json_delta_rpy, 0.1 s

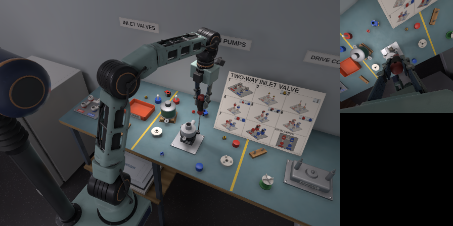R 493 -143 249, 0 0 -100, -26 -97 0, 31. Base. Camera -224 -368 868, 65 35 -68, 45 -89 -2

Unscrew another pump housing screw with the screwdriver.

{"arm": {"position": {"x": -0.4, "y": -0.5, "z": -0.2}, "rotation": {"roll": 0.0, "pitch": 0.0, "yaw": -1.4}, "grip": 0.00}}
